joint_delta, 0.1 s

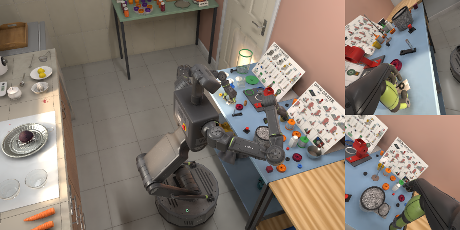R joints 97 53 -66 120 -106 98 -118, 450 -197 301, 0 0 -100, 100 0 0, 96, tips 15 -12 123, 21 106 124, 4 106 125, -13 107 122, -28 104 102. L joints 44 64 -54 95 96 -56 -46, 461 286 6, 0 0 -100, -46 89 0, 17, tips 17 -25 106, 17 -69 108, 6 -44 74, -10 -40 66, -21 -39 60. Torso joints 344. Base. Camera -559 -1071 1569, 26 64 -72, 93 -37 0

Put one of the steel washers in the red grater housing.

L500500500500500500500493t500495500i500505500m500500500r500500500l500500499
